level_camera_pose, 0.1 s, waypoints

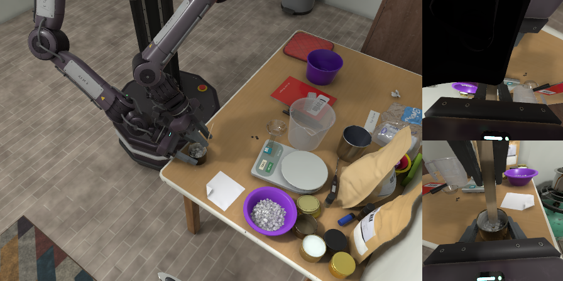R -44 891 643, 88 37 -29, -31 0 -95, 62. L -15 805 633, 55 80 -22, 35 2 94, 23. Camera 918, 0 79 62, 100 0 0
R489723411588537471469500405062 L496701408555580478535502594023

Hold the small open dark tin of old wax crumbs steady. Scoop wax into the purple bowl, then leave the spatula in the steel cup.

R489723411588538471469500405056 L497704408534593484534504594000
